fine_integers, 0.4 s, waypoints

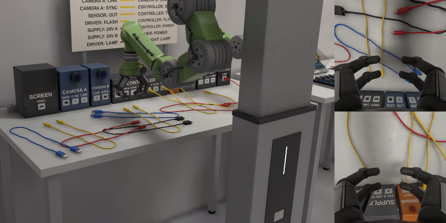R 531 -221 91, 0 1 -100, 6 100 1, 39, tips 19 -28 130, 18 28 131, -18 28 131, -18 -28 131. L 427 195 85, 0 0 -100, 0 100 0, 40, tips 18 28 130, 18 -27 130, -18 -27 130, -18 27 130. Base. Camera -963 1061 551, 76 -57 -30, -59 -80 2
53053,-22086,9080,-902,-31402,-177,3948,1866,-2775,13024,1842,2773,13075,-1842,2801,13067,-1842,-2802,13060,42695,19488,8469,-52,-31396,56,3967,1842,2822,13030,1842,-2745,13038,-1842,-2744,13037,-1842,2745,13038,0,0,0

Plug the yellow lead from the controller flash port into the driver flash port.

51586,-33165,9061,-911,-31376,-63,3959,1867,-2759,13016,1842,2847,13004,-1842,2810,13058,-1842,-2856,13064,42702,19466,8473,-52,-31396,43,3991,1842,2839,13001,1842,-2769,13043,-1842,-2768,13043,-1842,2769,13043,1,-4,-1
